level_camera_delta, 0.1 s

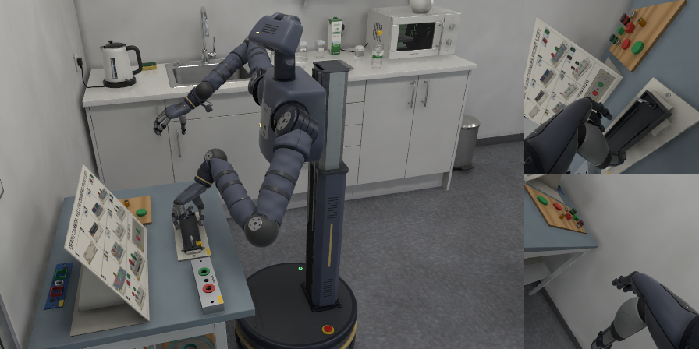R -396 775 1822, -36 93 6, -79 -27 -55, 96, tips 15 -12 123, 21 106 124, 4 106 125, -13 107 122, -28 104 102. L -249 850 1252, 7 94 -33, 97 1 24, 39, tips 15 -10 124, 15 -84 126, 6 -43 74, -10 -40 65, -21 -39 59. Base. Camera 897, -1 48 88, 100 2 0

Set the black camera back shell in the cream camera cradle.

R500500500500500500500t500500500r500500500 L500497500500500500506t500504500i500496500m500500501r500500501l500500501
